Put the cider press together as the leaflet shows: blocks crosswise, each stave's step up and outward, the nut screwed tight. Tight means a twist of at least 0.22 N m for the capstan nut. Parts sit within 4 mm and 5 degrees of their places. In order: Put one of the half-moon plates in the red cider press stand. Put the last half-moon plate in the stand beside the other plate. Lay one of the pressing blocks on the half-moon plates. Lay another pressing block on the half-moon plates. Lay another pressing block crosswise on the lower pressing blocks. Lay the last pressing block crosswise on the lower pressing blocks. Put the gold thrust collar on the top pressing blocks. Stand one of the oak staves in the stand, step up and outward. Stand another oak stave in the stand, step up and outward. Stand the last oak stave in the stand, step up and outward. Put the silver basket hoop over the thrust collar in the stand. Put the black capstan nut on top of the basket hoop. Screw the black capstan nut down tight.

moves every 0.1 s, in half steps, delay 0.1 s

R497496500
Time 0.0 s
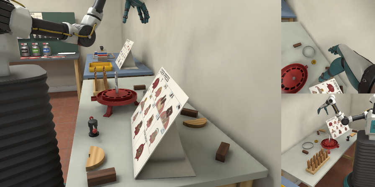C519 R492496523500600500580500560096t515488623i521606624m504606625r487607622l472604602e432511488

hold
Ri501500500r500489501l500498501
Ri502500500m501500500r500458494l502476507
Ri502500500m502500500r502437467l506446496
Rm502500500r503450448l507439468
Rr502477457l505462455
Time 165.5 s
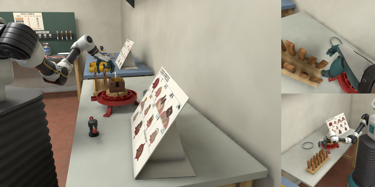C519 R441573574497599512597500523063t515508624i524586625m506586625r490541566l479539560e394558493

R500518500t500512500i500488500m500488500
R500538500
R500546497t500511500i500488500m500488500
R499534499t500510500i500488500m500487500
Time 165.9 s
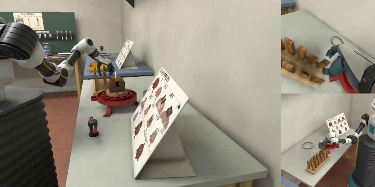C519 R441579574497599512597500523041t515519624i524574625m506574625r490541566l479539560e394561491

R497522497t500509500i500488500m500488500
Rt500510500i500488500m500487500
Rt500511500i500494500m500494500
R497496500t500507500i500495500m500495500
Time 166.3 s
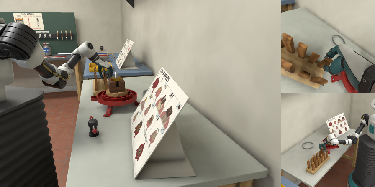C519 R441582574497599512597500523015t515530625i524560626m506560626r490541566l479539560e394562490

Rt500503499i499496499m500497499l500500499
Rt500506497i499494498m500494497r500500497l500500498
Rt501512496i499493498m499493497l500500497
Rt501512496i499495498r500500497l501500497
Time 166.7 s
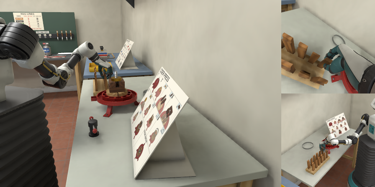C519 R441582574497599512597500523010t515532624i524558625m506558625r490541564l479539558e394562490

Ri499495498r500500497
Rm500494498r500500497l501501497
Rr500500497
Rr500500497l500500498
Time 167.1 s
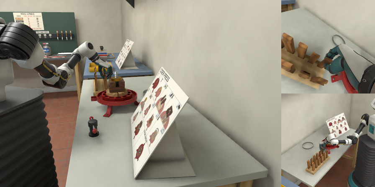C519 R441582574497599512597500523010t515533624i524558625m506557625r490541560l479540554e394562490

Rl500500498
Rr500501497l500500498
hold
hold
Rr499501499l500501499
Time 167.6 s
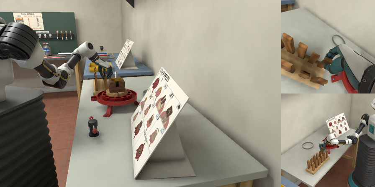C519 R441582574497599512597500523010t515533624i524558625m506557625r491541557l479540552e394562490

R499492499
R499476499
R499454499
R500434494500496500500r500501499l500501499
R506428489500492500500
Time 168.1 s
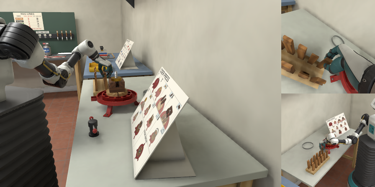C519 R441577574497599512597500523010t515533624i524558625m506557625r490542556l479541551e394560492

R520434478500482500500
R532446467500470500500
R539460460500462500500
R542470457499460499500
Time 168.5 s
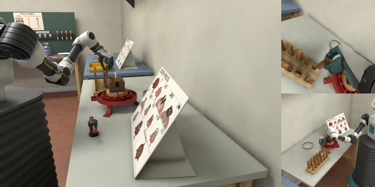C519 R446565569495599512593500538010t515533624i524558625m506557625r490543556l478542550e400561491

R545476457499460499500
R544482456500460500500
R544482456500460500500
R542482457500460500500
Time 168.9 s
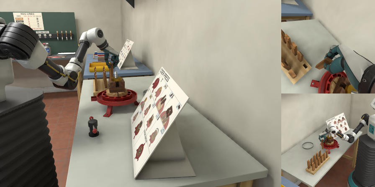C519 R456561560492599510578500563010t515533624i524558625m506557625r490543556l478542550e412565487

R542482457500460500500
R544482456500460500500
R545482457501460501500
R544482459501460501500
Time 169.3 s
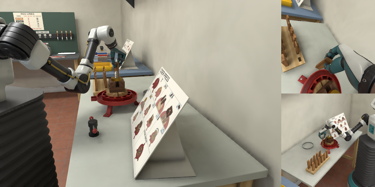C519 R465558551490599507557500582010t515533624i524558625m506557625r490543556l478542550e430566478

R542482457501460501500
R541482456500458500500
R542482457500458500500
R542482457501460501500
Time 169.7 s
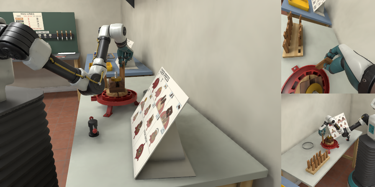C519 R474555543489599504530500595010t515533624i524558625m506557625r490543556l478542550e449562466

R542482457501460501500
R544482456501460501500
R544482459501460501500
R544482459501460501500
